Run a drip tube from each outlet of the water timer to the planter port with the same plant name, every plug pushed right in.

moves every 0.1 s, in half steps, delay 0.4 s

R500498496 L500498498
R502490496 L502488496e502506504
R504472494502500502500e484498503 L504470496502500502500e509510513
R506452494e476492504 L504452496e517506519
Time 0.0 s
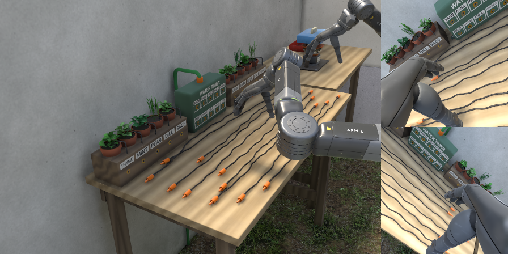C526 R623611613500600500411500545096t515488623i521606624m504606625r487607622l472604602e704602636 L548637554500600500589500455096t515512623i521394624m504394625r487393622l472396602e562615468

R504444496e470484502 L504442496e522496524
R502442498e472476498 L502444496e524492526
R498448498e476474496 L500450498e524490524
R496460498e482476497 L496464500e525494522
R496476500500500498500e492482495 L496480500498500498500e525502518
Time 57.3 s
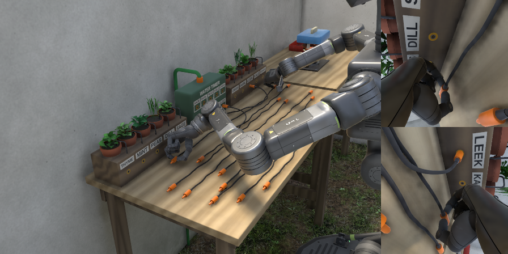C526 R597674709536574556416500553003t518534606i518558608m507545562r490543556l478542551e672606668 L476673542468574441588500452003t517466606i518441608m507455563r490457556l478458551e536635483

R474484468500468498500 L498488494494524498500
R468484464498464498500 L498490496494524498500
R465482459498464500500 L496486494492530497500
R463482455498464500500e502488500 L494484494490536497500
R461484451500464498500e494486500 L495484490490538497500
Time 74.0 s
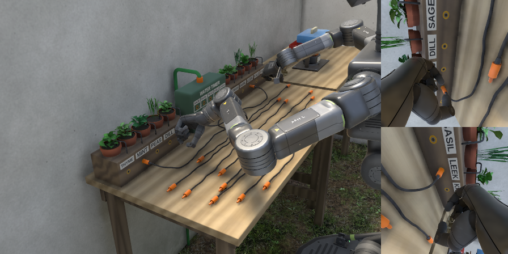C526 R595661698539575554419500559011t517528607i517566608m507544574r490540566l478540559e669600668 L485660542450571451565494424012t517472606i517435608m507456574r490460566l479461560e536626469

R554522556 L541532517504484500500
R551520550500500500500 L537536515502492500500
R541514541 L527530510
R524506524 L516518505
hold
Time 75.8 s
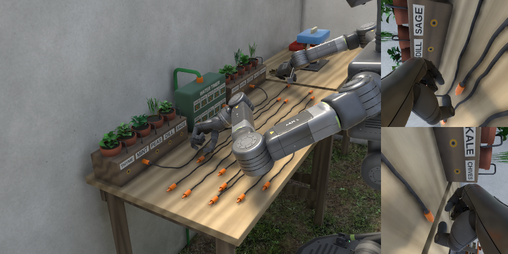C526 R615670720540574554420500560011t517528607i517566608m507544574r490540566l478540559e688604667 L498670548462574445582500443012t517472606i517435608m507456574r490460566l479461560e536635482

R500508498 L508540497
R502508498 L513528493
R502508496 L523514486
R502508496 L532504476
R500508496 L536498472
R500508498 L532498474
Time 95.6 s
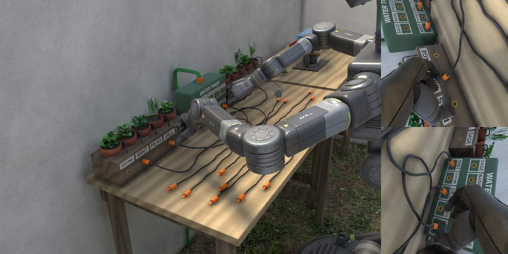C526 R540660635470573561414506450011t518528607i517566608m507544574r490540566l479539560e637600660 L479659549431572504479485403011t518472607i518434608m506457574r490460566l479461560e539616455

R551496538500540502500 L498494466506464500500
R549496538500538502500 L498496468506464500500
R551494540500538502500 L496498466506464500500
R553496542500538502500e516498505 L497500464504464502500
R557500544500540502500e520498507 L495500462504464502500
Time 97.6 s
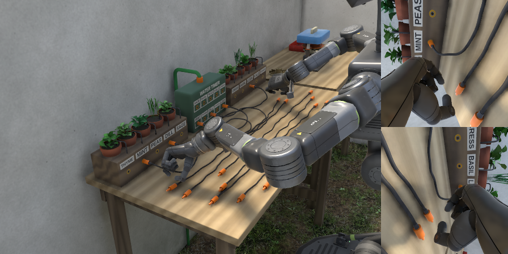C526 R594670675527574561409500541011t518528607i517566608m507544574r490540566l479539560e671607668 L475670507453574452572500430011t518472607i518434608m506457574r490460566l479461560e548618443

R500534498 L502514500
R498540500 L502520500
R492528505 L502520500
R479514511 L502518500
R471504512 L502516500
Rt500500499 L502512500
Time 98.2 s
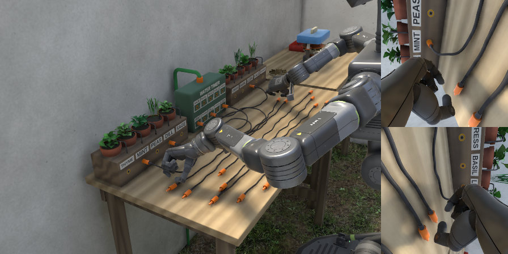C526 R594673675527574561409500541011t518528607i517566608m507544574r490540566l479539560e670608668 L475671507453574452572500430011t518472607i518434608m506457574r490460566l479461560e548619443

R496500504 L502510500
R504498500
L502500500
L502498500
hold
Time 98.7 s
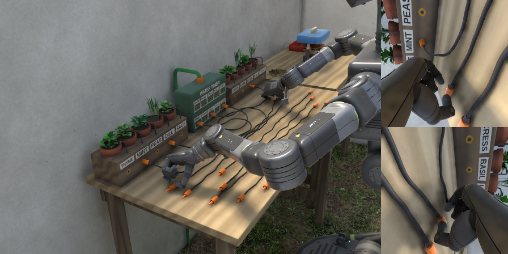C526 R589678677527574561409500541011t517528607i517566608m507544574r490540566l479539560e666610668 L475676507453574452572500430011t518472607i518434608m506457574r490460566l479461560e548620444

hold
hold
hold
L502496498
L502496496
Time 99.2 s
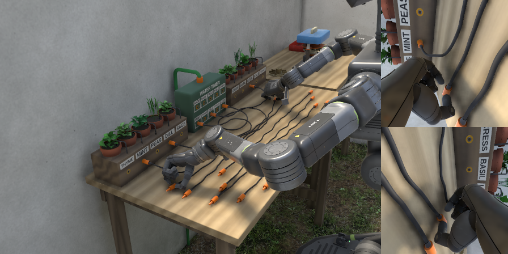C526 R589678677527574561409500541011t517529606i517566608m507544574r490540566l479539560e666610668 L475677507453574452572500430011t518472607i518434608m506457574r490460566l479461560e548621444

hold
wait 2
R504502498500492500500e506494500 L502502500
R506506496500484500500 L502506500500498500500
R508508497500480500500 L504508500
R508506497500480500500 L504506500
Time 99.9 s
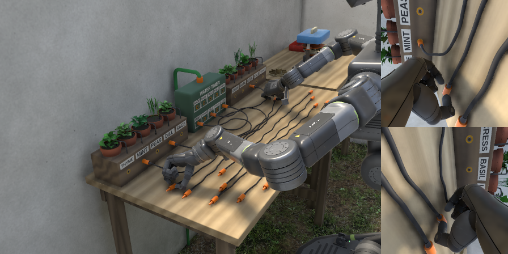C526 R589678677527574561409500541011t517529606i517566608m507544574r490540566l479539560e666610668 L475677507453574452572500430011t518472607i518434608m506457574r490460566l479461560e548621444

hold
hold
hold
hold
hold
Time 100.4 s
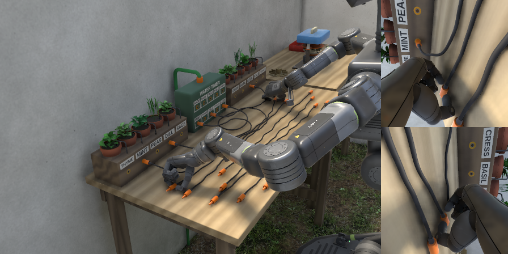C526 R590679677520574564404500529011t517529606i517566608m507544574r490540566l479539560e670610668 L475679507454574452572500431011t518472607i518434608m506457574r490460566l479461560e548621444

Rt500504500i500495500 Lt500496500i500505500
R502502500 L500500500
Rt500504500i500495500 Li501505500
R502502500i500495500 Lt501498500i501505500
Rt500502500i500495500 Lt501498500
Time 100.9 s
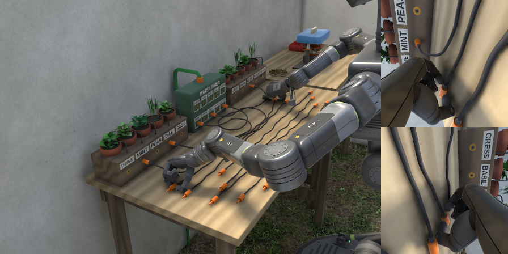C526 R590679677519574564404500528010t517529606i517565608m507544574r490540566l479539560e671610668 L475679507454575452572500431010t517471606i518435608m506457574r490460566l479461560e548621444

Rt500502500i500495500 Lt500498500i500505500
Rt500499500i500498499 Lt500500499i500501499
Rt501504498i501495497m500500499r500500498l500500498 Lt501497498i501504498m500500498r500499498l500500498
Rt501508496i502491495m500500497r500500497 Lt501493496i501507496m500500497r500500497l501500497
Rt501509496i502490496r500500497l501500497 Lt501492496m500500497r500500497
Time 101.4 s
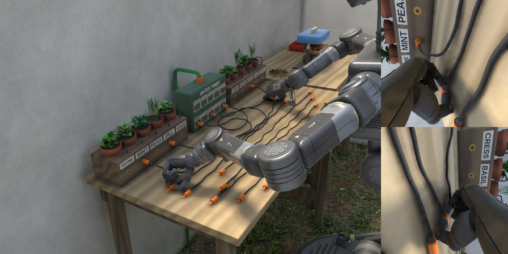C526 R590679677518574564404500528003t517533606i518560608m507544574r490540566l479539560e671610668 L475679507454575452572500431004t517467607i518441608m506457574r490460566l479461560e548622445

Rm500500497r500500497 Lt501491496i502509496m500500497r500500497l501499497
Rm500500497r500500497l501501498 Lm500500497r500500497
Rt501509496m500500497r500500497l501500498 Lm500500497r500500497l500500498
Rm500500497r500500497l500500498 Lm500500497r500500497l500500498
hold
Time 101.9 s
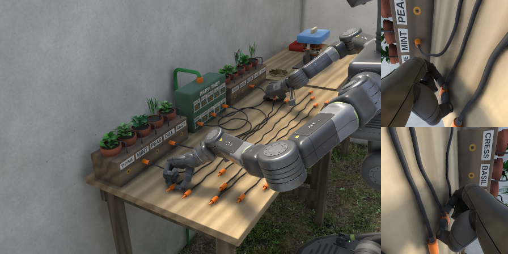C526 R590679677518574564404500528002t517534606i519559608m507544571r490540563l479539557e671610668 L475679507454575452572500431002t518466606i518441607m507457571r490460563l479461557e548622445

Rm500500497r500501497l500500498 Lm500500497r500499497l500499498
hold
Rm500500497l500501498
Lm500499498r499499499l500499499
Rm500501498r500501499
hold
